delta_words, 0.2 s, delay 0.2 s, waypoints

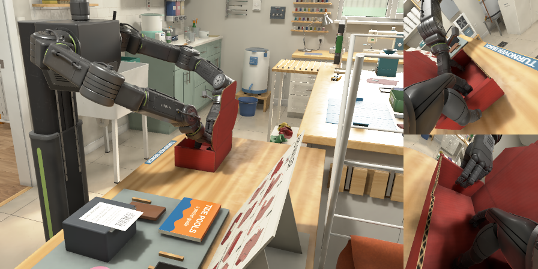R 24 521 1184, 1 100 0, 84 -1 55, 71, tips 13 -3 104, 20 81 105, 5 80 105, -8 34 56, -18 33 50. L 45 486 1327, -1 100 2, 33 -1 94, 26, tips 13 -19 104, 20 -59 105, 5 -58 105, -8 -34 52, -18 -33 47. Base. Camera 535, 1 34 94, 100 -2 0

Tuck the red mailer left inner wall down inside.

R left 3 down 17 near 1 tipleft 1 open 4t501501501i500500500m501510502r500500500l499500499 L right 1 down 2 near 1 tipaway 0 open 1t499500500i500500500m500500500r500500507l500501503 B500500500
